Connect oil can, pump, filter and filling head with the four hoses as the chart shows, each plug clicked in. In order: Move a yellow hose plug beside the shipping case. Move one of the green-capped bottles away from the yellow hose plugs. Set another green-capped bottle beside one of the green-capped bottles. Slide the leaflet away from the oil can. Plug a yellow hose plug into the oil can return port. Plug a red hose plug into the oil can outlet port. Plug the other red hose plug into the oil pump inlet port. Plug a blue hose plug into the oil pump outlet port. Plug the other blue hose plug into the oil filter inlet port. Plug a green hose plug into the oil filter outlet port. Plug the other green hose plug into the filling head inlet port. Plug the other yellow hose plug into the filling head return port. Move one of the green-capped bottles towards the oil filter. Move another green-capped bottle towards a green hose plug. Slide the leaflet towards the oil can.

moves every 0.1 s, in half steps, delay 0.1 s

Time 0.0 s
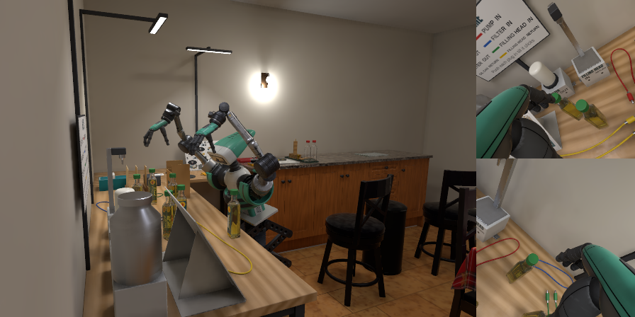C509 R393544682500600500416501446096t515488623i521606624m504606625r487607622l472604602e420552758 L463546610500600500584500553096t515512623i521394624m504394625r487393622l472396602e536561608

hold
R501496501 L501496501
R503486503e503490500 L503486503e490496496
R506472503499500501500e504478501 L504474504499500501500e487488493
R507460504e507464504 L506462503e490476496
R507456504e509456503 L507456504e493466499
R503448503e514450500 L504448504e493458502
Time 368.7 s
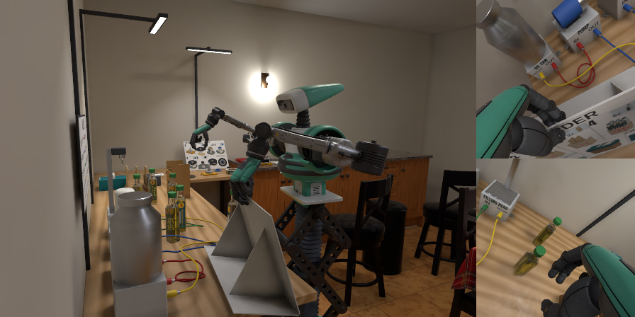C509 R450549681501600499402500480031t515524624i524570625m506570625r490540566l479539560e537532734 L510570489530594514586467538000t515458624i526448625m507446624r490457556l478458551e599534485

L490532482505500483500
L500520492
hold
L502496504500500500500t504469484m498515492
L499498504
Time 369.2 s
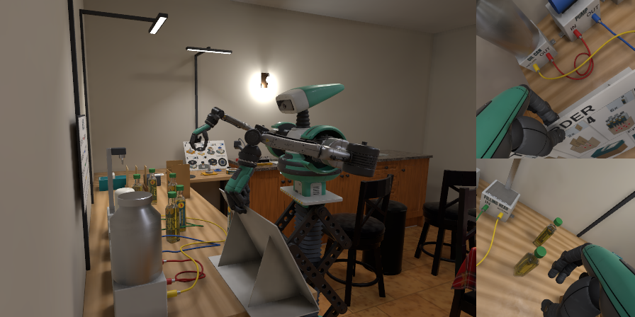C509 R450549680501600499402500480031t515524624i524570625m506570625r490540566l479539560e537532734 L509574487537591516584459537000t515458624i518447625m507446624r490457556l478458551e595534484

hold
L489500503
L476498513t503470484i501518491m498515491
L464498524
L458498527
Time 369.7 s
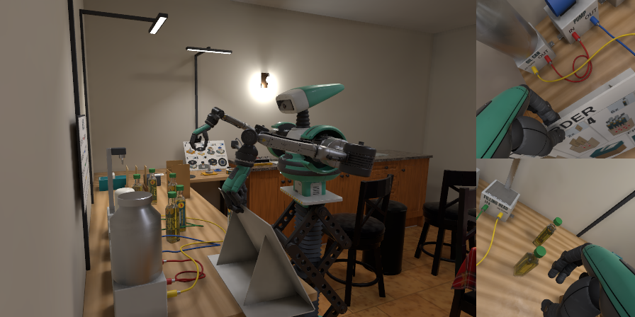C509 R450549680501600499402501480031t515524624i524570625m506570625r490540566l479539560e537532734 L505574489537591517584459537000t515458624i523447625m506446624r490457556l478458551e590535484

L457498528t502470484i497516492e456496500
L457498525e458492501
L458498524t502469484i497515493m499516490
L460500522
L458498521
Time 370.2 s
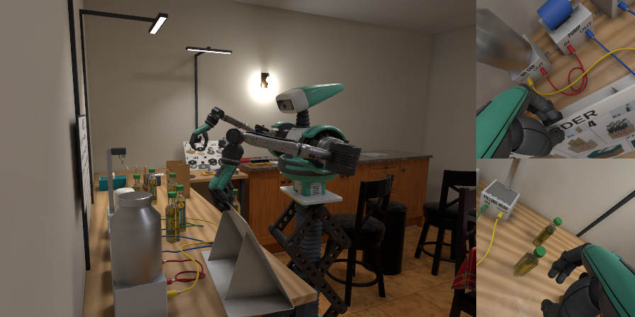C509 R450549680501600499402501480031t515524624i524570625m506570625r490540566l479539560e537532734 L494574496538591516583459537000t513459624i528449625m504446624r490457556l478458551e579534485

L457498517i493510495
L456498511
L456500505
L456498503499498501500t506470484i495513494m501518489
L458498501
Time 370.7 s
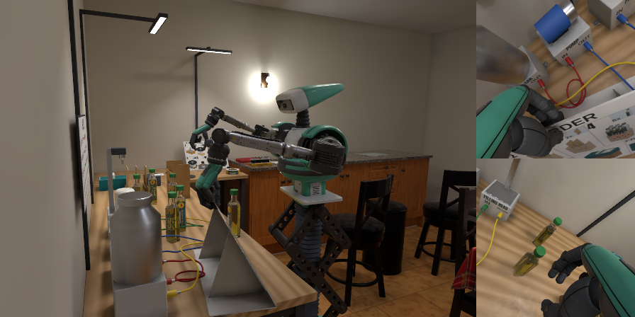C509 R450549680501600499402501480031t515524624i524570625m506570625r490540566l479539560e537532734 L483574498537591516583459537000t511458624i525448625m504445624r490457556l478458551e568533487

L458498501
L458498501
L459498500
L462498497
L465498497
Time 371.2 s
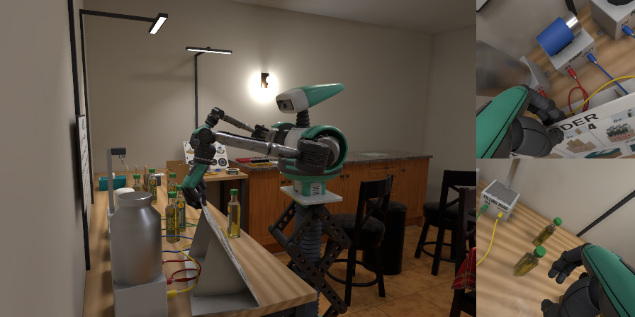C509 R450549680501600499402501480031t515524624i524570625m506570625r490540566l479539560e537532734 L472574498537591516583459538000t513458624i527448625m506445624r490457556l478458551e558533491

L467498497
L469498495e472490515
L472498495i493514493
L472496495
L472498495
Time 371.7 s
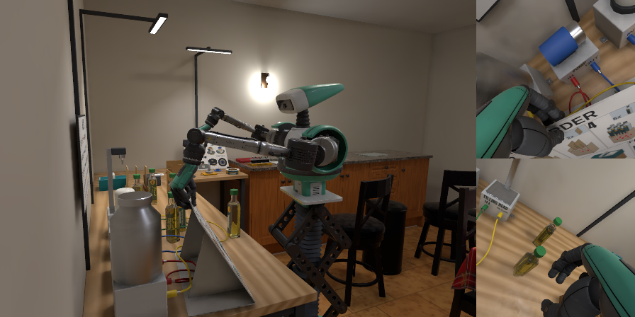C509 R450549680501600499402501480031t515524624i524570625m506570625r490540566l479539560e537532734 L465574497537591516583459538000t513459624i526448625m506446624r490457556l478458551e551532495

L477500495
Lt506469484
hold
hold
L503502506500504500500
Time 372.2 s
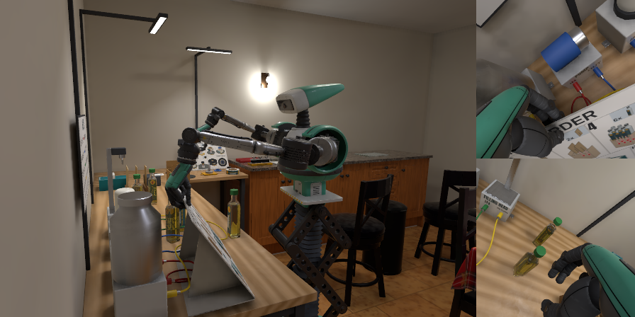C509 R450549680501600499402500480031t515524624i524570625m506570625r490540566l479539560e537532734 L462573496537591516583460538000t512459624i526448625m506446624r490457556l478458551e548532497

L507500513500508500500
L509500517500508500500
L510500515500508500500t507469484i493515492
L513500512501508501500
L514500511501506501500
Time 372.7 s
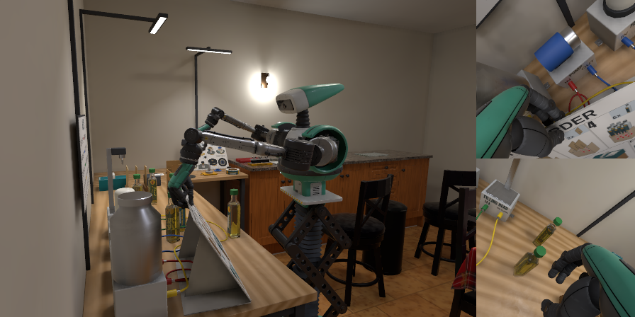C509 R450549680501600499402501480031t515524624i524570625m506570625r490540566l479539560e537532734 L464574499538591514586460532000t514459624i528449624m506446624r490457556l478458551e550532495

L509498508500504500500
hold
hold
hold
L500498500t503483493i494509496m500509495
Lt501500500i500500501m500501500
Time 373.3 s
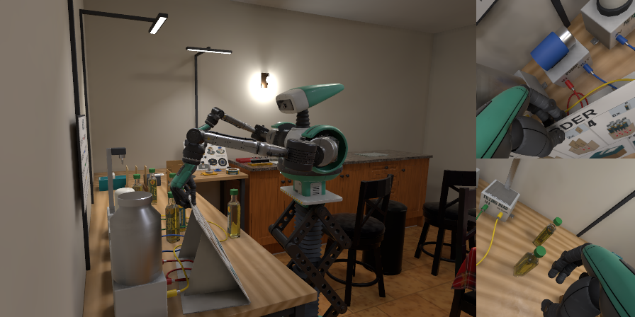C509 R450549680501600499402501480031t515524624i524570625m506570625r490540566l479539560e537532734 L465574500538591513586460531000t514459624i528448624m506446624r490457556l478458551e551533495

Lt500501500i501499500m500499500
Lt500501500i501499500m499498500
Lt500501500i501498499m500498500
Lt500502500i500497500m500497500r500500501
Lt501509499i500490499m500491500r500501502l500501501
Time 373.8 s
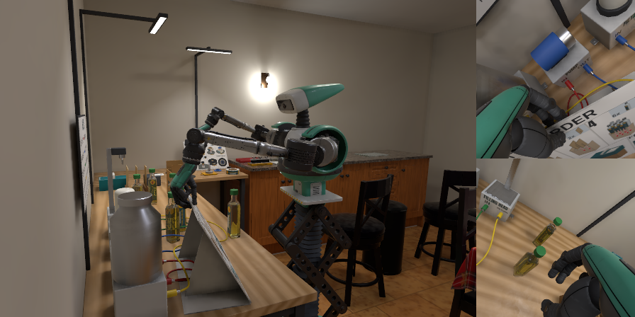C509 R450549680501600499402501480031t515524624i524570625m506570625r490540566l479539560e537532734 L465574500538591513586460531003t514463624i529445625m506443625r490457556l478458551e551532495

Lt501514500i498486501m500486501r500502506l501502505
Lt501517500i497483501m500483501r500501504l500501504
Lm500489501r500501503l500501503
Li497493500r500502503l501502503
Lt500502500r500502504l501502503
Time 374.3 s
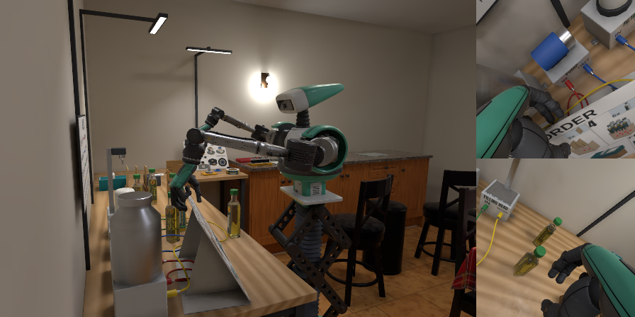C509 R450549680501600499402501480031t515524624i524570625m506570625r490540566l479539560e537532734 L465574500538591513586460531039t515480624i526427626m506426626r490459561l478461556e551532495

Li498499500
hold
L499494499r500499501l500499501
L493486496r500499501
L486472495r500499501l500499501
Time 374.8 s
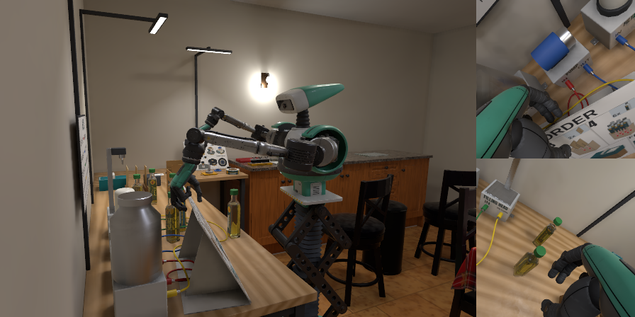C509 R450549680501600499402501480031t515524624i524570625m506570625r490540566l479539560e537532734 L465573499538591513586460531040t515481624i524426626m506426626r490460565l479461558e551532495

L480462495r500500501l500500501
L476456494
L474454492
L481464493
L490480496500500500500
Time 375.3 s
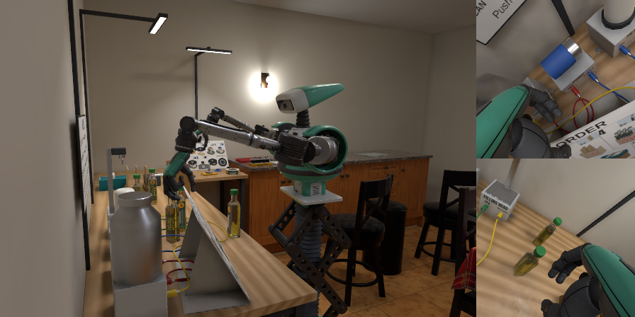C509 R450549680501600499402501480031t515524624i524570625m506570625r490540566l479539560e537532734 L459563498538591514586459531040t515481624i524426626m506426626r490460566l478461559e544528500

L499494499
hold
hold
L527486521499502513500t500497500i500503500m500503500
L555474541499502524500t500492500i500509500m500509500e589504441
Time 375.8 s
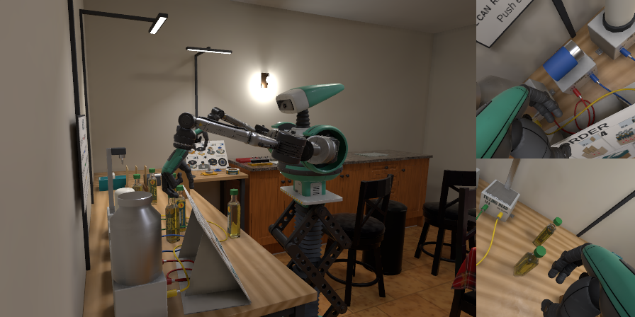C509 R450549680501600499402501480031t515524624i524570625m506570625r490540566l479539560e537532734 L461561500533593513588464530038t515479624i524427626m506427626r490460566l478461559e546528499

L579488550499506530500t500488500i500513500m500513500
L588520550498512528500t500492500i500508500m500508500
L583552546499516524500t501495499i500503499m500503499
L572570543501518523500t500499500i500503500m500502500
L561582544500516520500i500502500m500502500
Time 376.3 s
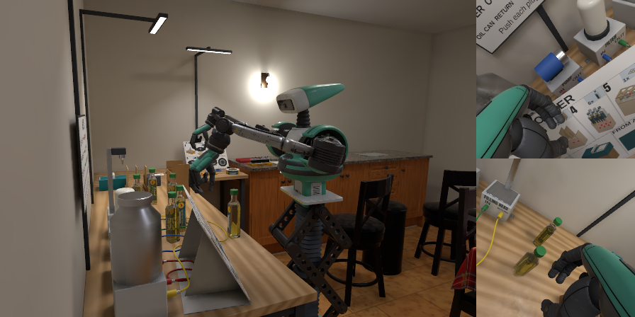C509 R450549680501600499402501480031t515524624i524570625m506570625r490540566l479539560e537532734 L479568511514599509596484522018t515469624i524437625m506437625r490460566l478461559e574534486

L553588545499514518500t500494499i499505499m500505499r500499499l501499499
L546590547498512520500t500498500i500501500m500501500r500499500l501500500
L539590549498510520500t500497499i500502499m500502499
L534590551496508521500t500502501i501499501m500499501r500500501l500500501
L528592554495506523500t500501500i500499500
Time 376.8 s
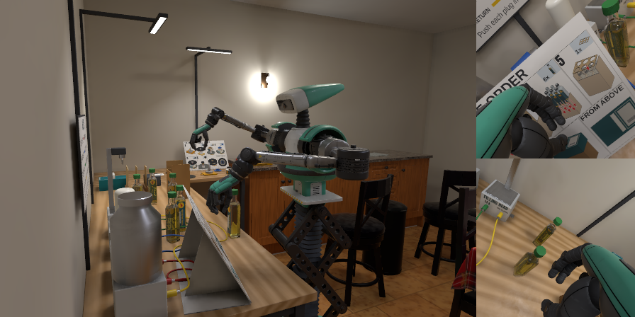C509 R450549680501600499402501480031t515524624i524570625m506570625r490540566l479539560e537532734 L489591522497600505599502512011t515467624i524441625m506440625r490459566l479461559e591538484

L524592559495506523500t500501501
L520590563494504524500
L516584562492500523500
L510574559493498521500e462534502
L504560551495498520500
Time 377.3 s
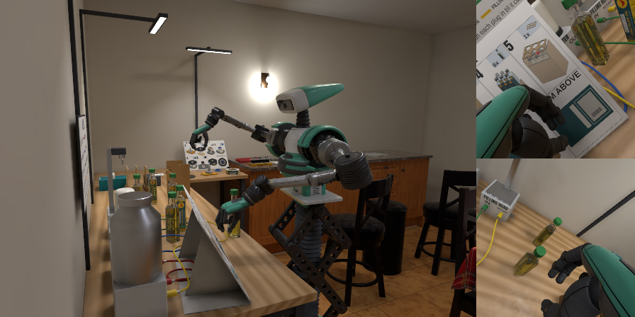C509 R450549680501600499402501480031t515524624i524570625m506570625r490540566l479539560e537532734 L493613537478598500597522509013t515468625i524439625m506439626r490459566l479461560e588545485

L501548542495498517500
L502532527495498511500
L502514513
hold
hold
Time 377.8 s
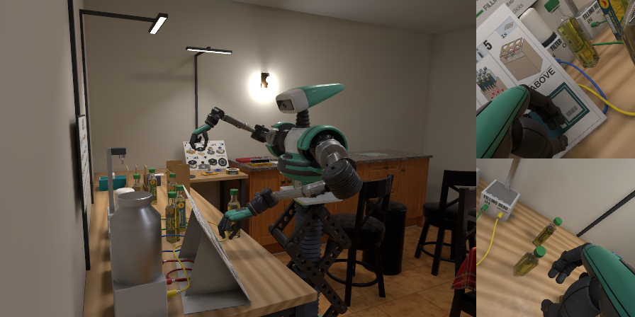C509 R450549680501600499402501480031t515524624i524570625m506570625r490540566l479539560e537532734 L493620543469595496595531510013t515468625i524439625m506439626r490459566l479461560e582550486

hold
L487508496
L476516494
L472514492
L479504493
L481500493501500501500
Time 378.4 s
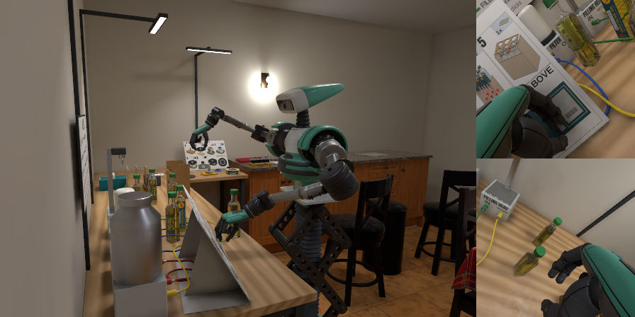C509 R450549680501600499402501480031t515524624i524570625m506570625r490540566l479539560e537532734 L489622542470595496595531509013t515468625i524439625m506441625r490459566l479461560e579552487

L481500493
L481500493m501497500
L481500493m501496500
L481500493m501495501
L483500495
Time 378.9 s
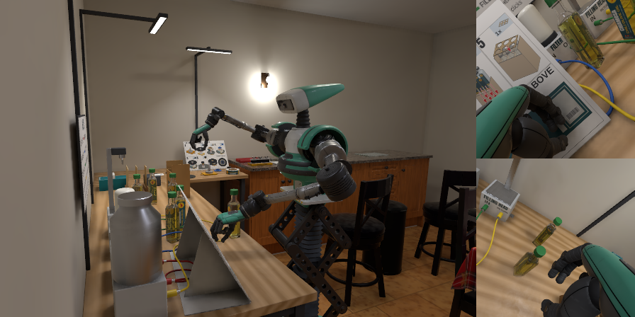C509 R450549680501600499402500480031t515524624i524570625m506570625r490540566l479539560e537532734 L485622541469595497595531510012t515468625i524439625m507442624r490459566l479461560e577552487

L489498495m500495502
L496496496m500495502
L510490501
L520486505m499495501
L520488505m499499500
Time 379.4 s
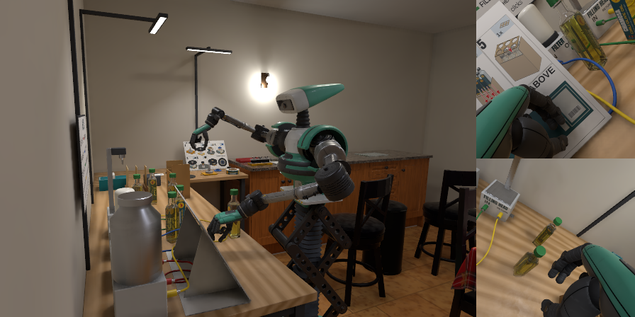C509 R450549680501600499402501480031t515524624i524570625m506570625r490540566l479539560e537532734 L484620541469595497595531510015t515468625i524439625m507437626r490459566l479461560e578552487

Lm500502499
Lm500503499
hold
hold
L508468483t500506500i500494500m500495500
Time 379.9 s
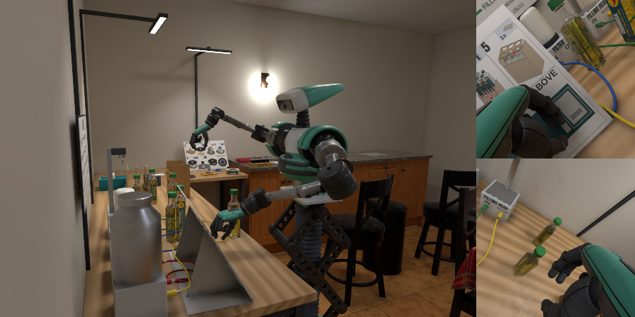C509 R450549680501600499402501480031t515524624i524570625m506570625r490540566l479539560e537532734 L486619541469595497595531510014t515468625i524439625m506438625r490459566l479461560e579551487

L515436464t500511500i500488500m500489500
L520416453t500516499i500484500m500484500
L521416454t500514499i500487500m500487500
L521416454t500509500i500492500
L519418454
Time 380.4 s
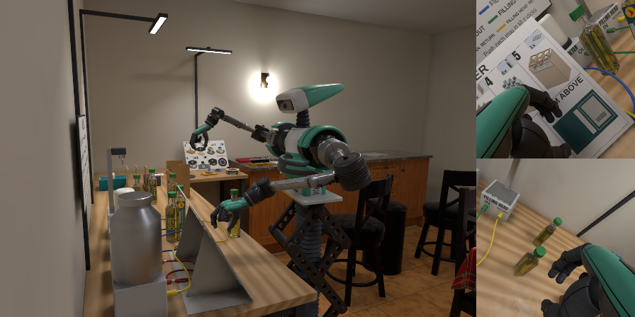C509 R450549680501600499402501480031t515524624i524570625m506570625r490540566l479539560e537532734 L490603532469595497594531510046t515484624i524423625m506423625r490459566l479461560e595541485

L519418454
L520418456
L520418456
L520418456e557488516
L519418454e549488519
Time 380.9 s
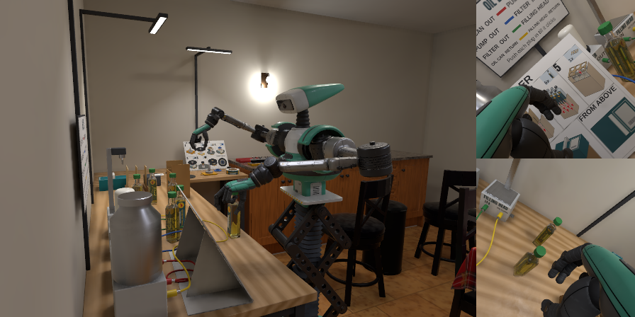C509 R450549680501600499402501480031t515524624i524570625m506570625r490540566l479539560e537532734 L495582521469595497595531510050t515486625i524421625m506421625r490459566l479461560e611534488

L517422459e543490516
L512452473e523492511
L504480490e511502503
hold
hold
